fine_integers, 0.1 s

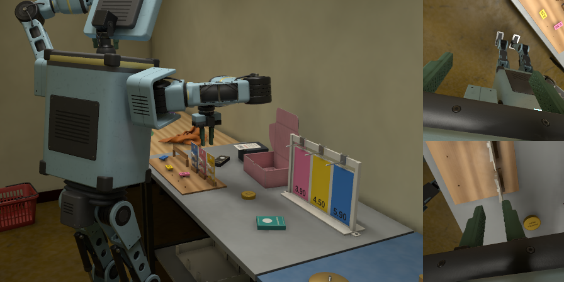R 319 -240 189, 0 -2 -100, 85 -53 1, 25. L 270 247 557, 0 0 -100, 0 -100 0, 110. Base. Camera -1227 -1265 747, 80 52 -28, 54 -84 0
31917,-24046,18922,27326,15237,-185,2550,26995,24720,55689,-31415,1,-13,11000,0,0,0

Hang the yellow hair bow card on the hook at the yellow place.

31968,-22653,18122,27351,15251,-102,2550,26960,24693,55728,-31420,1,-25,11000,-7,-3,-1
